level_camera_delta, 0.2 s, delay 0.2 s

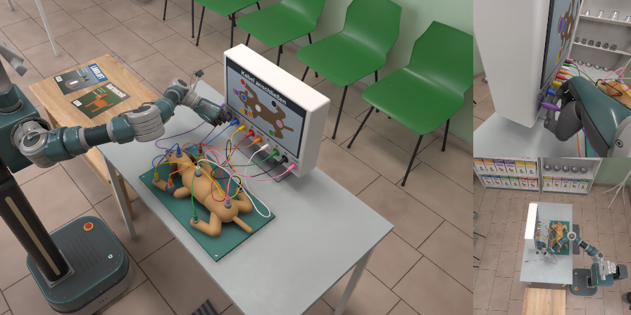R -37 1094 1199, 54 82 17, 65 -28 -71, 2, tips 18 34 106, 18 57 108, 7 45 62, -10 43 56, -22 42 51. Base. Camera 1209, 0 74 67, 100 0 0

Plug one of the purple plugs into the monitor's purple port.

R500499505500500500498t502513493i503486492m500500500r500500500l501500501 B500500500
